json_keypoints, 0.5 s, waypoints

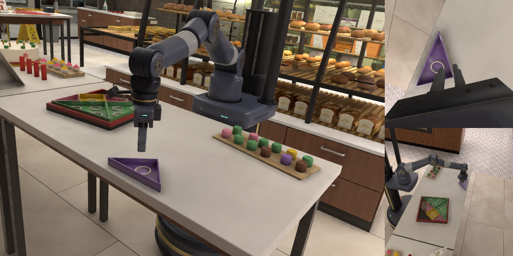R 705 158 886, -1 -1 -100, -68 -73 1, 22. Base. Camera 1285 745 1269, -75 -55 -36, -62 78 11
{"arm": {"points": [706.0, 158.5, 1006.3, 719.3, 173.3, 886.1, 690.7, 142.3, 886.5]}, "base": [0.0, 0.0, 0.000]}

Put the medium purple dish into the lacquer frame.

{"arm": {"points": [702.4, 158.7, 968.8, 716.7, 173.9, 848.8, 688.0, 143.1, 848.8]}}
